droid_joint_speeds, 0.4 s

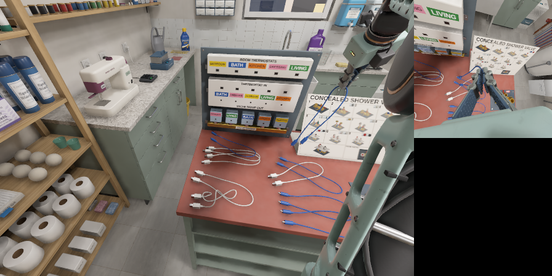R joints 7 16 -16 74 6 56 -44, 634 -211 406, 53 -19 -83, 25 -90 37, 3. Torso joints 370. Base. Camera 4 149 636, 76 13 -64, 17 -99 0

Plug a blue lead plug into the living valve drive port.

[0.19, 0.27, -0.17, -0.16, 0.15, -0.06, -0.26, 1.00, 0.001, 0.000, 0.000, 0.000]
